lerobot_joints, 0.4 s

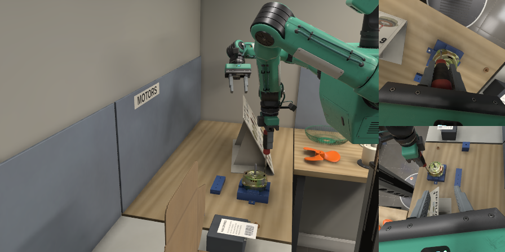R joints 84 86 -78 121 -52 72 -59, 434 -316 1213, 0 67 -74, 100 0 0, 50. L joints 119 -11 -123 114 -70 46 107, 339 -103 1047, -4 2 -100, 0 100 2, 29. Torso joints 771. Base. Camera 660 1187 1563, -1 -95 -32, -100 1 0
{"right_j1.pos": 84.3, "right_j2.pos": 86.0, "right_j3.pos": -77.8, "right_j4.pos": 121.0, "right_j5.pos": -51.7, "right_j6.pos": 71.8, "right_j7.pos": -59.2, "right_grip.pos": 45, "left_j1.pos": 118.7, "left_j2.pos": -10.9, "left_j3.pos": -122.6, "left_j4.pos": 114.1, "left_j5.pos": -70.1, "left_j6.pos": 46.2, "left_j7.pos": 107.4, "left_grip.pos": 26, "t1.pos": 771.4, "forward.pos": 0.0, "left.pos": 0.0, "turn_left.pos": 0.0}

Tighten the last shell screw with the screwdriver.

{"right_j1.pos": 84.3, "right_j2.pos": 86.0, "right_j3.pos": -77.8, "right_j4.pos": 120.9, "right_j5.pos": -51.7, "right_j6.pos": 71.8, "right_j7.pos": -59.2, "right_grip.pos": 45, "left_j1.pos": 115.8, "left_j2.pos": -9.6, "left_j3.pos": -120.5, "left_j4.pos": 114.0, "left_j5.pos": -73.7, "left_j6.pos": 51.1, "left_j7.pos": 82.7, "left_grip.pos": 0, "t1.pos": 771.5, "forward.pos": 0.1, "left.pos": -0.1, "turn_left.pos": 0.0}
